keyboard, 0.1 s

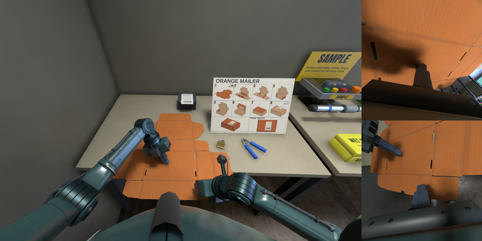R 66 554 233, -45 81 37, 89 37 26, 0. L -67 593 360, 37 91 -21, 93 -37 1, 0. Base. Head -4 43. Camera 610, 0 68 73, 100 0 0

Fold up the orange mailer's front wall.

R> d2 f7 s20 i3 q3 j2
